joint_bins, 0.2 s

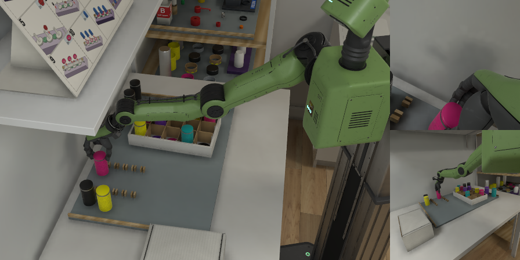R joints 51 12 36 -51 20, 734 -302 92, 4 8 -100, 90 -43 0, 38, tips 15 18 125, 24 71 125, 6 70 125, -10 40 63. Torso joints 748. Base. Camera 636 968 1293, -14 -74 -66, -98 18 0

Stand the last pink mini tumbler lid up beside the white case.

123 130 156 105 131 62 128 128 128 128 128 128 128 128 128 128 128 126 128 128 128 128
